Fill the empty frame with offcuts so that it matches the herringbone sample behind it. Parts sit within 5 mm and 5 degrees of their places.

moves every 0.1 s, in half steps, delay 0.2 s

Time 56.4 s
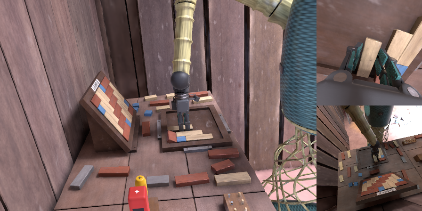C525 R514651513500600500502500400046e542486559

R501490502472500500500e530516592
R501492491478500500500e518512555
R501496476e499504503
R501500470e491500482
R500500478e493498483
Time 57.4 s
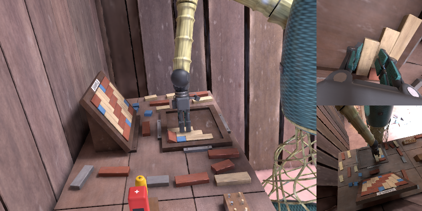C525 R514649508500599486502486401046e545488568

R499494503
R500484506500500500506
R498472512
R494464522500500500512
R481472550502500499500
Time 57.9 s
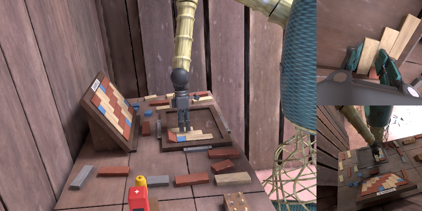C525 R514648509500599486502486401046e546487569

R471486580504498499518
R466498595504496500500e535522577
R465502597504496500500e532522571
R465500596506498500500e530520559
R465500596507498502500e529518553
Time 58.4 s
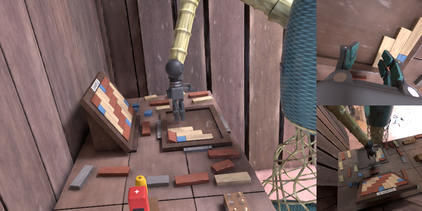C525 R508642525500599488504488401064e555488586

R465500596507496502500e527518547
R465500597506498500500e526518544
R465502597506498500500e524520540
R465502597507496502500e523520536
R466500593507496502500e519520531
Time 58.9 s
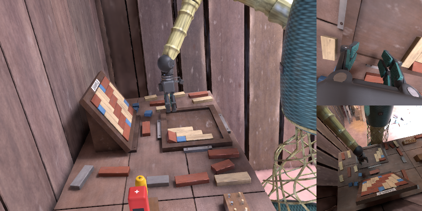C525 R499642552500600493506493400064e564494601

R468500588507498502500e514520525
R474506570507498502500e506518515
R480512549506498500500
R490510523
R498506505
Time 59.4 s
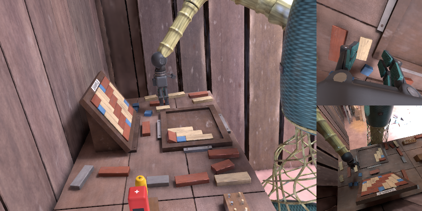C525 R490643577500600498509498400064e569500610

R499502498501500502500
hold
hold
R502506499500500500483
R502514499
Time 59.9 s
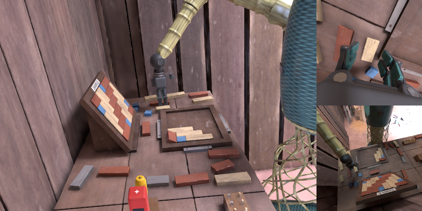C525 R489645580500600500509500400064e568502610

R502526499
R502536499
R502532499
R502520499
hold
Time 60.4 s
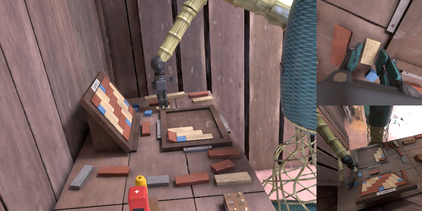C525 R489650580500600500510500400047e566504609

hold
R499500498
R499500498500500500460e501504504
R500500500500500500460e501504504
R500500500500500500460e501502502
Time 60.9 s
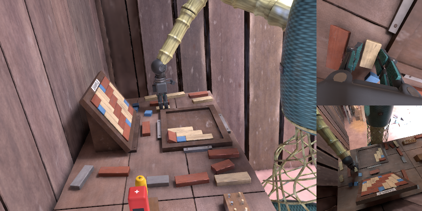C525 R489653580500600500509500400047e564506609

R502500499500500500490
R502500499500502500490
R500500500500502500490
hold
hold
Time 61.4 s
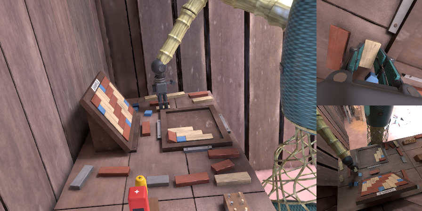C525 R489653580500600500509500400039e565506609

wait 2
R499488498
R501474497
R503454492
R505438481e522462500
R511448453e509460486
R521472423500502500500e489462466
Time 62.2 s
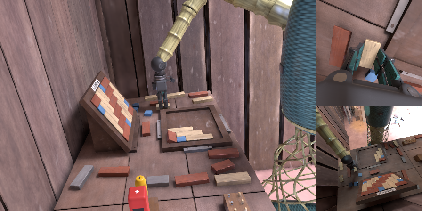C525 R489647580500600500509500400039e567502609

R524488409502504499500e475466452
R525496406e469472448
R527498405500504500500e468474446
R527498405
R526498404497504499500
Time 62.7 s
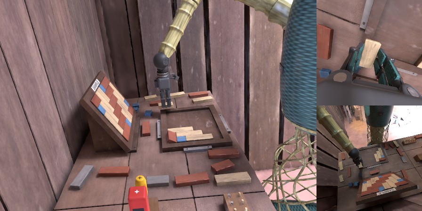C525 R495640560500600501507501400039e563492600

R526500402e466480436
R525500406500502500500e467482433
R522500414500502500500e470484434
R519506433500504500500e475492448
R514510454e481500462
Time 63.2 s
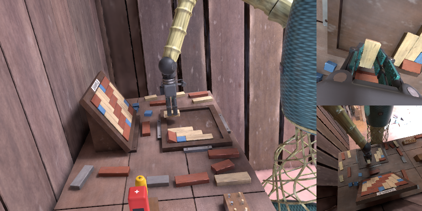C525 R502640533500600501504501400039e554485581

R508510476e488504481
R502506493e496504495
Re498502501
hold
hold
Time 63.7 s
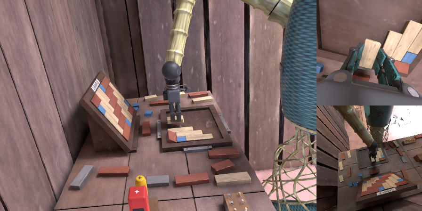C525 R505642522500600501502501400039e549484572

hold
R500500500
hold
R500502500
R500512500
R498524501
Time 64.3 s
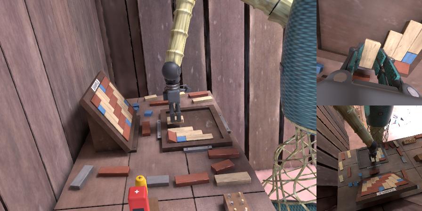C525 R505642522500600500502500400039e549484572

R496528500
R494528500
R496524500
R496520500500500500500
R494520500
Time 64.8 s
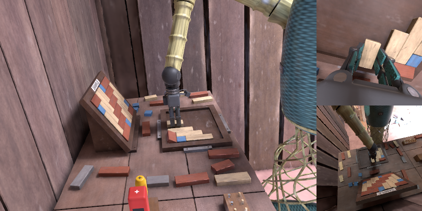C525 R504648522499600500502500400039e546488570

R494514500499500498510
R494506500498502501507
hold
R500500500501500502500
R502498499499500503500
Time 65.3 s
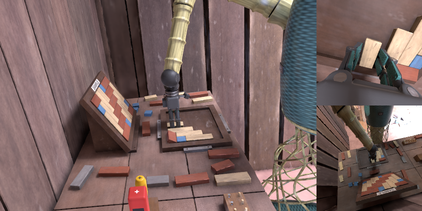C525 R503651523501600500501500400046e544491570

R502492499483500500500
R501488502471500498500e537522595
R500492496478500500500
R501496474
R499498466
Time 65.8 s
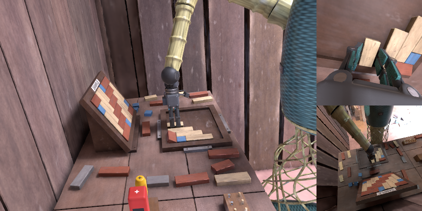C525 R503650523500599487501487401046e548493580

R499500477
R502500495
hold
hold
R498498494
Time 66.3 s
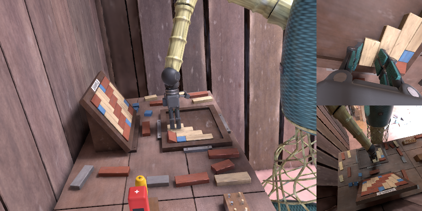C525 R504650518500599486502486401046e547493578

hold
R501494502
R500486506500500500506
R495472510
R488464518500502500510
